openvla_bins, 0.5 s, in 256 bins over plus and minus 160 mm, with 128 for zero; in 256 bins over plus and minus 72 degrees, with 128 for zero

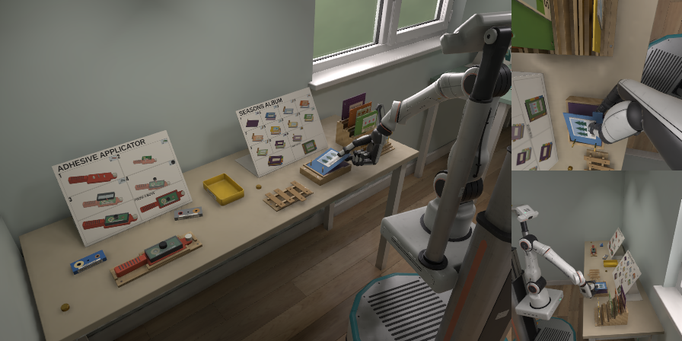R 376 -60 1632, -92 31 22, 38 73 56, 0, tips 22 54 176, 23 78 179, 9 64 89, -14 61 80, -31 60 72. Base. Camera 924, -4 -84 -54

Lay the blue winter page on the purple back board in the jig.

128 128 128 128 128 128 8 128 123 128 127 134 127 128 127 136 128 125 134 128 126 134 128 128 128
